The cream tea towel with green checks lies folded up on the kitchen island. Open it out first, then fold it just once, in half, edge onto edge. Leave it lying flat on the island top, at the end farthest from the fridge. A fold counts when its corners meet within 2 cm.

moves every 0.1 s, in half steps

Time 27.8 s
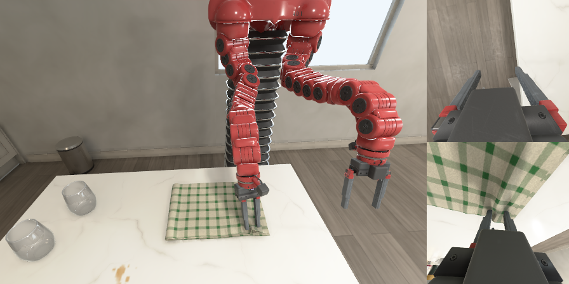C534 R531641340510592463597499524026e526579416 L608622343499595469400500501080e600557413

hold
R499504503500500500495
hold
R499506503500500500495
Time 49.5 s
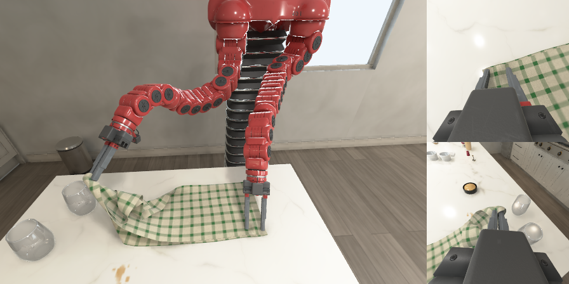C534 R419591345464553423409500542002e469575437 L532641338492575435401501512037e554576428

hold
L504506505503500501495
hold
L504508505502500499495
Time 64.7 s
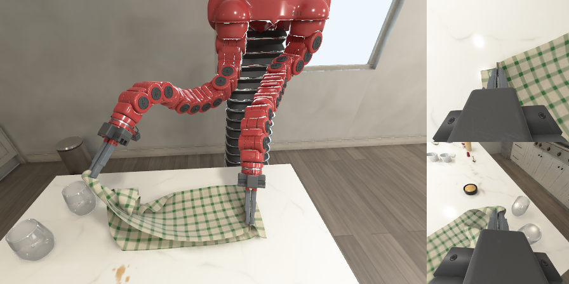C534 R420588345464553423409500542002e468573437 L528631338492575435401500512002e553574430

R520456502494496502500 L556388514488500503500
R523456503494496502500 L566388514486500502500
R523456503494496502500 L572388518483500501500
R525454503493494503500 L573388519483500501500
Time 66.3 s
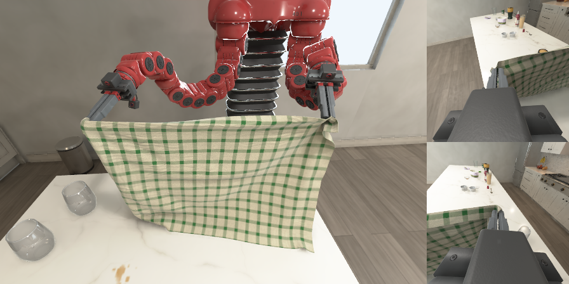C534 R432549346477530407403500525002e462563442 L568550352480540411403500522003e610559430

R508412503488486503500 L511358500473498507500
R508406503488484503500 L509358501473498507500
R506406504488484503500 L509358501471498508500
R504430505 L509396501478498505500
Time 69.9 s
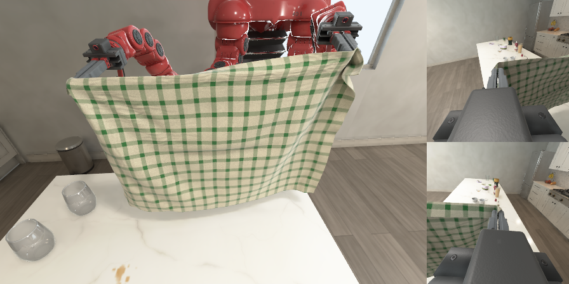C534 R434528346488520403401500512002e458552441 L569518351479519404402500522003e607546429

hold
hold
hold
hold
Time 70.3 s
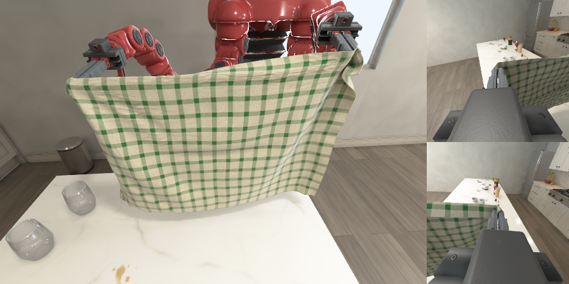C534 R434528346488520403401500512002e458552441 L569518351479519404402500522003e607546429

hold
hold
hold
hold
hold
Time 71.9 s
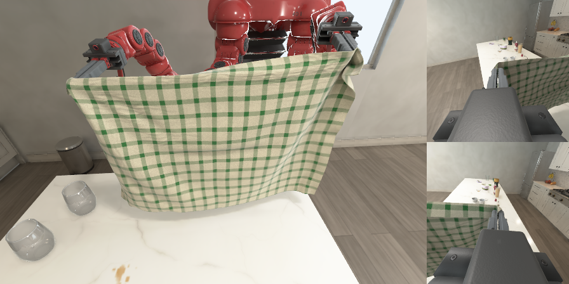C534 R434528346488520403401500512002e458552441 L569518351479519404402500522003e607546429

R506500415489490500500 L510494416489498505500
R510504379487488501500 L514498382484498504500
R512508372487488501500 L515502375484496504500
R512516382490492502500 L516506387486496504500
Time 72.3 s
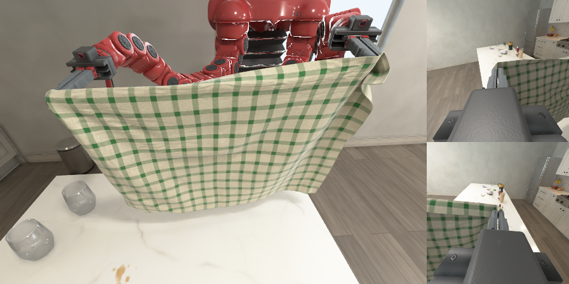C534 R435529327496514401400501504002e461549428 L570518334478512403403499523003e600550424

R511518400492494501500 L515508401488496503500
R511544422498496501500 L513528423
R508580447504500500500 L508568447496496500500
R504610474511502500500 L507604471502496499500
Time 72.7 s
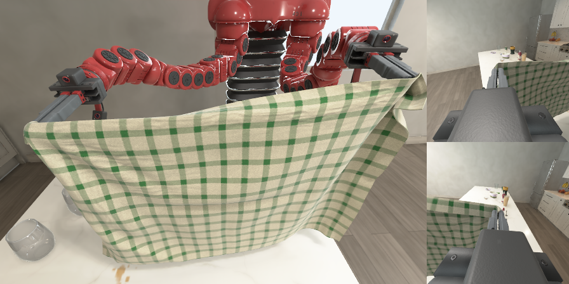C534 R437536312501512401400501500002e463544420 L571523318479508403402500521003e594553420

R502622495515502500500 L505624491506498498500
R500604522513500501500 L506610519508500499500
R499578555511500500500 L504584552510500498500
R498554583509500501500e499582544 L503554579510502498500
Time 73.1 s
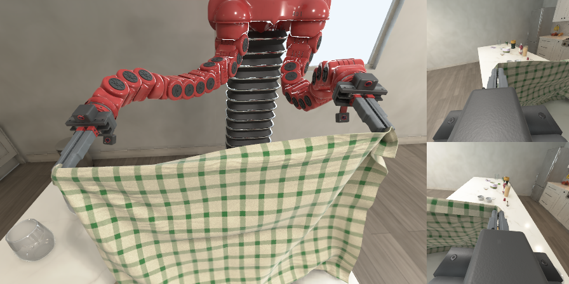C534 R437556313500520402400500500002e463556421 L571542320479512403402500521003e599566423

R496538606508500499500 L501542601512502497500
R499530617507500501500 L498538616513504499500
R498530624509500501500 L499538624514504498500
R496534627508498499500 L498540626516504498500
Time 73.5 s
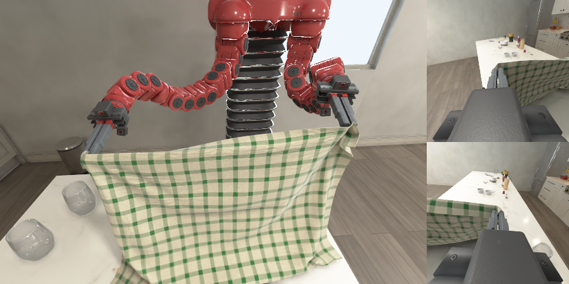C534 R436562333498524403400500502002e461570436 L570550339478518404403500522003e610570431

R498542626510498498500 L498546624519506494500
R499550622513498499500 L498554620522508495500e544506534
R500566608519498499500 L499570607527510493500
R500582593525500498500 L501588591533512491500e533506521
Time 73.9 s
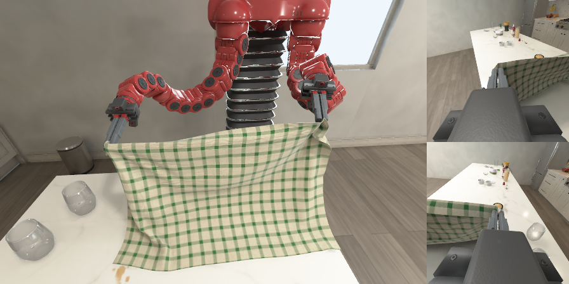C534 R435571354498531405400500502002e456579454 L569559360475530408404500526002e618572438

R499592576530502498500 L500600574538516488500e534498514
R500596563532506498500e498514527 L501606560542518487500e541490509
R499592559533508497500 L502604558541520485500
R500592563533510497500 L503606559539520484500
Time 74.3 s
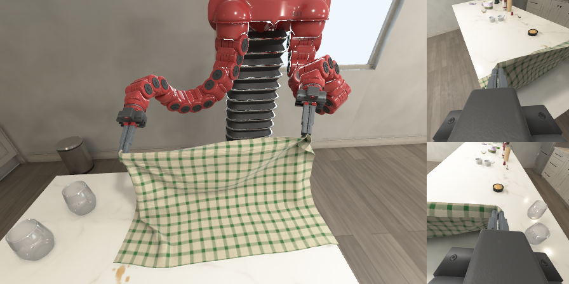C534 R435588365496548412400500505002e455583463 L568577371469552420407500536002e625572440

R501594571533512497500e506510519 L501606569537522485500e537490515
R499592581533514497500e505506517 L498606579534524484500e542484522
R500588589531516496500e509516548 L499606585534526484500
R501588597531518496500 L499606591532528482500e517522521
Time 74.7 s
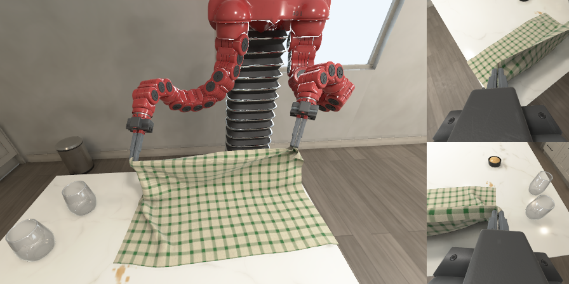C534 R434604378490564424401500513002e457585470 L567597384466571438413501549002e630572444

R503586601530520494500 L497602592529528481500e506534519
R501580601529522492500 L499600591526524480500e497532519
R503580605528524490500 L498600594528522480500e492530518
R505580611528524490500e511508558 L497598597528518478500e483528516
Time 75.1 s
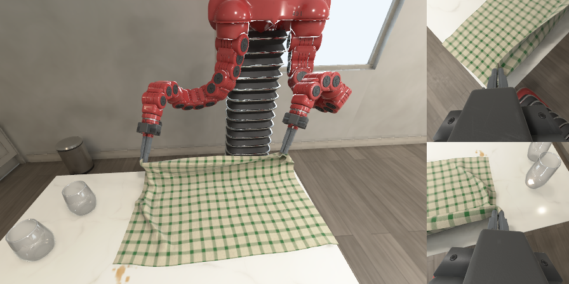C534 R434620396483577438404500526002e459588481 L566616400466584457421500562002e631578447

R504576615528526490500 L497592597528516478500e477528512
R508574618528526488500 L495590597526514478500e470530512
R509570620526526489500 L498588598525512477500e470524512
R509564615525526487500 L498580594523510477500e468522511
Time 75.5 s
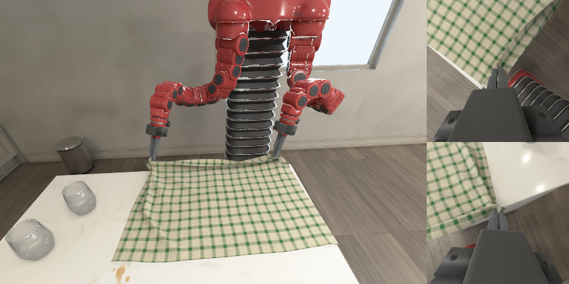C534 R435633416479586454409500541002e461590493 L565632417475593473427500569002e627583450

R507546586518520490500 L499556570517506484500
R506520545
R502502514504504498500
hold
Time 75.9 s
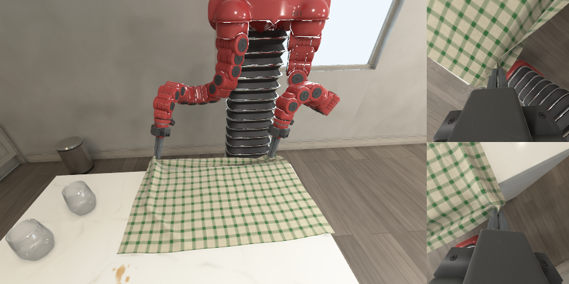C534 R436639427480591463413500549002e462591498 L565640426481596481429500570002e624585451

hold
hold
hold
R503498503 L501498502
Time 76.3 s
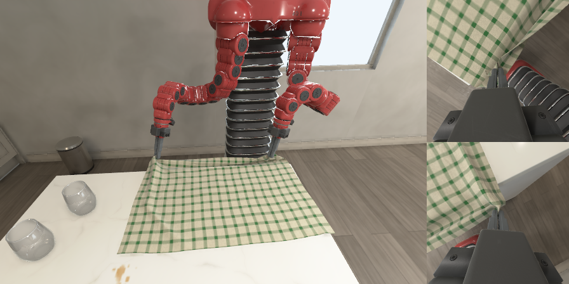C534 R435639427480591463413500549002e462591497 L565640426481596481429500570002e624585451

L500498500
hold
R501496502
L501498502
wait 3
R501498502500500500540 L501498502500500500540
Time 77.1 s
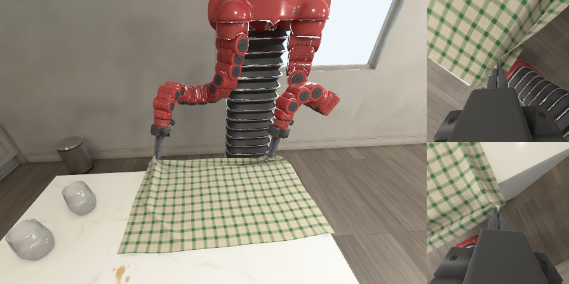C534 R436639426480591463413500549002e462591497 L565640425481596481429500570002e623585451

R501498502500500500540 L501498502500500500540
R501498502500500500540 L501498502500500500540
R503496501500500500540 L501498502500500500540
R503496503500500500540 L502498504500500500540
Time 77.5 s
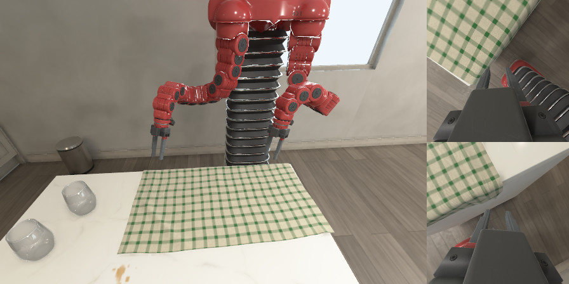C534 R436639426480591463413500549042e462591497 L564640425481596481429500570042e623585451

R503496503500500500540 L503498503500500500540
R502498504500500500530 L503498501500500500531
R501498502
L501498502
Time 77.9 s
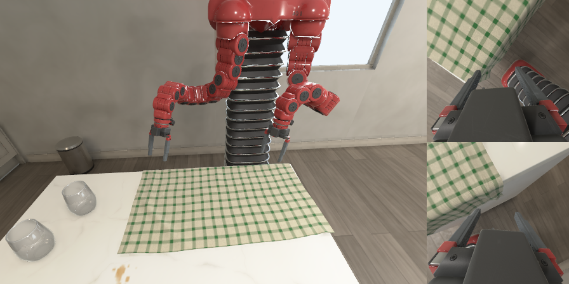C534 R436639427480591464413500549079e462591497 L565640425481596481429500570080e623585451

hold
hold
hold
R501484502 L501484502e502486495
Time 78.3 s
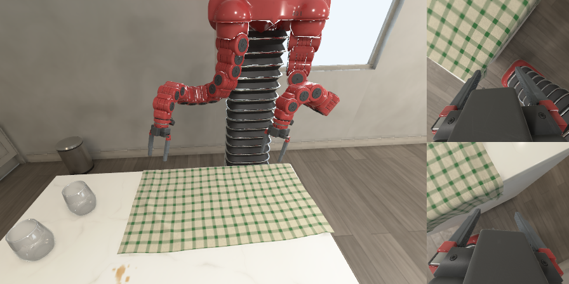C534 R436639427480591464413500549079e462591497 L565640425481596481429500570080e623585451

R501462502 L501462502e506450482
R502440490498502501500e484466487 L501440491496496502500e512424478
R507430469496504502500e481460471 L497430473493488505500e508428477
R512432441493506503500e487464449 L493432451489480511500e502460480
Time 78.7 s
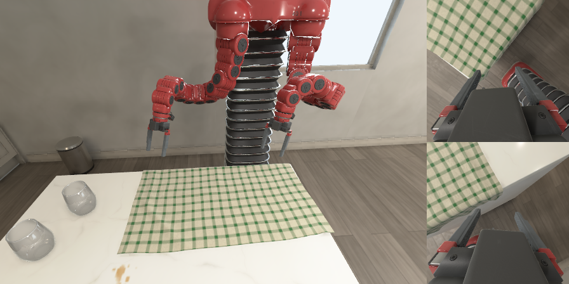C534 R436631425479590463413500550079e460586495 L564631423481596479427501569080e624575448

R517442415490506506500e497474430 L491442430485472515500e492498482
R521456398488506507500 L490454418479466517500e486516486
R521464389486506508500 L488462408475464517500e480524493
R521470383485506511500 L485470402472468516500e480522498
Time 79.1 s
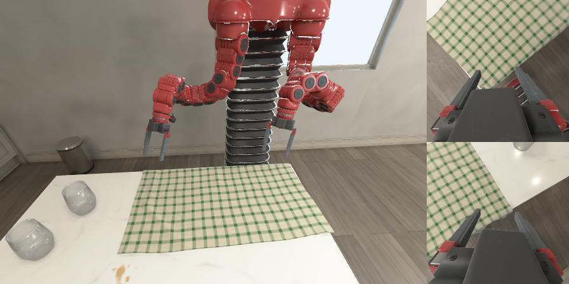C534 R439622405474586457415501553079e460583482 L562622407478590462414500551080e623576445

R522476376481506512500 L484478398472474516500e478528500
R522488372480504515500 L484490394469480515500e476546506
R522502372478502516500e551532414 L486504393469486515500e473564509
R524520375476500516500 L487522395469490513500e476574514
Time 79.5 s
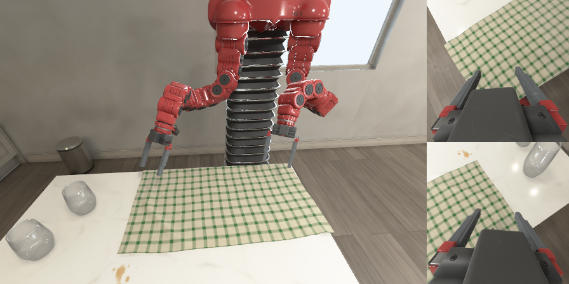C534 R443621382466579448417500555079e467584465 L558621388475580445409499541080e618583445

R524536380476500516500 L486534400469494513500e475580517
R523546382476500516500 L488550403470494510500
R519556388476500516500 L490562409472496510500
R516550413480500515500 L493552427475498508500
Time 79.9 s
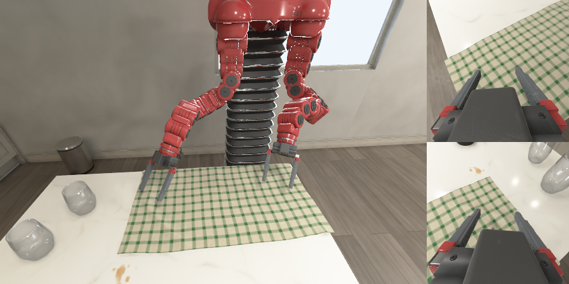C534 R446630361461568439417501555079e478593453 L556630371472568433408499538080e613595447

R511532452 L498532460
hold
R503498501497500503500
hold
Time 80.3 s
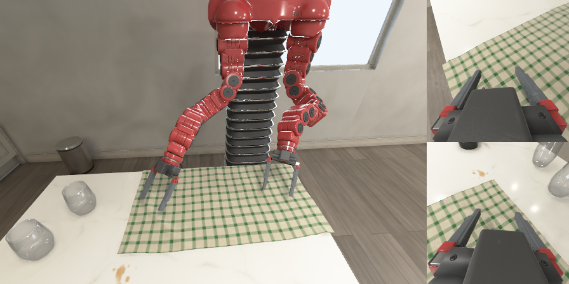C534 R448633357458565436416500555079e483597450 L556633367471565429407500538080e612599448

R501496502
R501510502 L502512499
R501532502 L503536501
R501544502498500501500 L503548501498500501500
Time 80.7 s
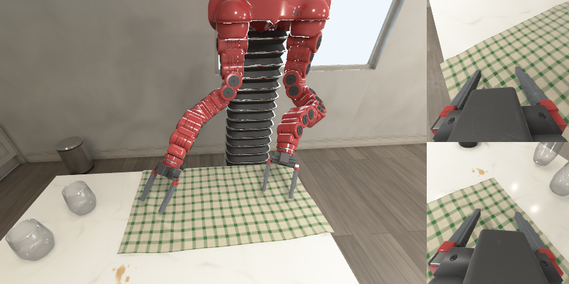C534 R447635357458565436417500555079e483599450 L556635367471565429407500538080e612600448

R501538502 L503542503
R501524502499498503500 L500524504
L500510504
hold
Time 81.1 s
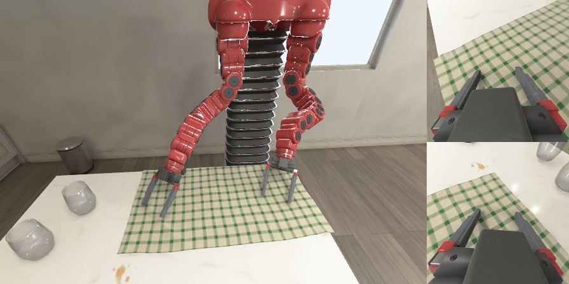C534 R447641357458564435416500554079e484602450 L556641367471564429407500538080e612604450

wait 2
R502498504 L503500501
R501500502 L502502499
R500500489 L499502483
R498500475 L499502461
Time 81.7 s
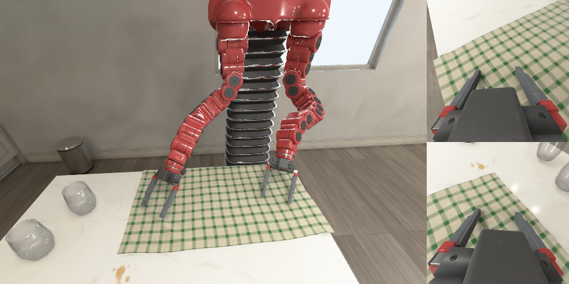C534 R447641356458564435416500554079e485602450 L556641366471564429408500538080e611604450

R499500461 L499502444
R501500454 L496502439
R499500455 L495502437
R499500457 L496502439
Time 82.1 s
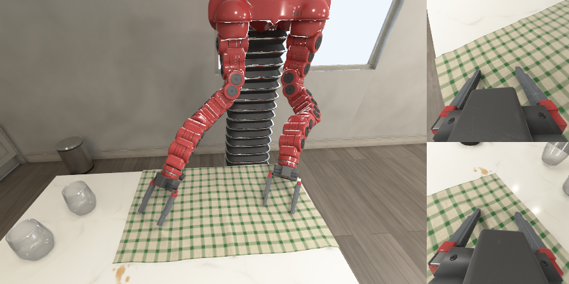C534 R447641348458564435416500554079e488600442 L555641355470564429408500538080e605603444

R498500458 L498502438
R499500457 L496502439
R498500458 L496502439
R499500457 L495502437
